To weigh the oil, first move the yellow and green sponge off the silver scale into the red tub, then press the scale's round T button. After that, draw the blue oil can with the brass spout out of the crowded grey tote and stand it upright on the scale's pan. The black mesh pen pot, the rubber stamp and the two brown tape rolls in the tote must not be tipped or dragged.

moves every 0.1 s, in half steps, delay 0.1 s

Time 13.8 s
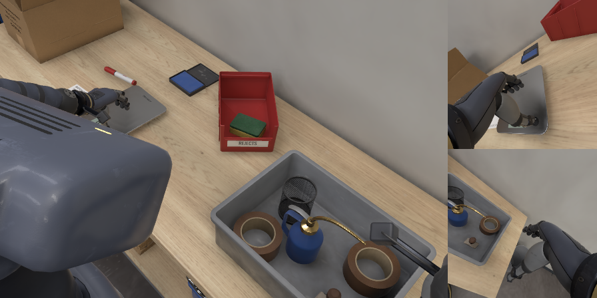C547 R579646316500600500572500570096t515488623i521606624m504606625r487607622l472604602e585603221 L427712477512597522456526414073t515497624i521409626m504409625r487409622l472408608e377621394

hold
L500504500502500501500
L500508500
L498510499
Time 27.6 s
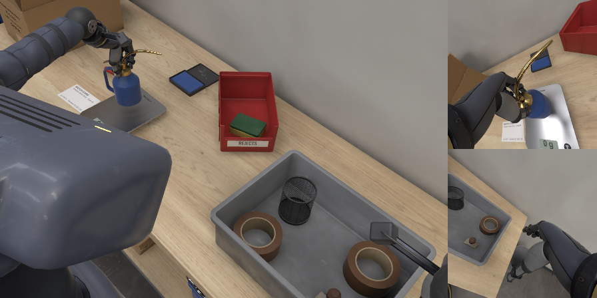C547 R579646316500600500572500570096t515488623i521606624m504606625r487607622l472604602e585603221 L433685496500600499458499409032t515477624i521429626m504430626r487437622l472434609e391630402

L499536502
L498526499
L501516498
hold
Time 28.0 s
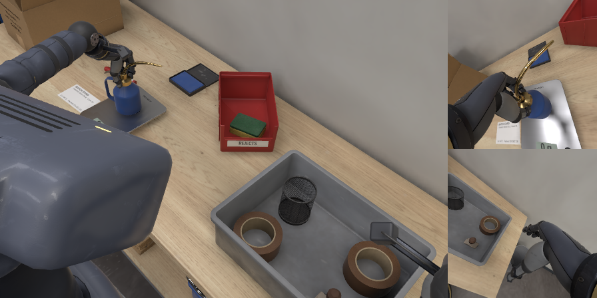C547 R579646316500600500572500570096t515488623i521606624m504606625r487607622l472604602e585603221 L432694497500600500458499409032t515477624i521429626m504430626r487437622l472434609e394634402

hold
L500504500
hold
L500498500500500500500
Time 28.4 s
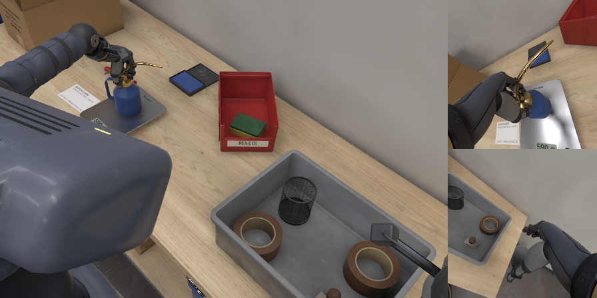C547 R579646316500600500572500570096t515488623i521606624m504606625r487607622l472604602e585603221 L433694497500600500458500409032t514477624i521429626m503430625r487437622l472434609e394634402

hold
hold
hold
hold
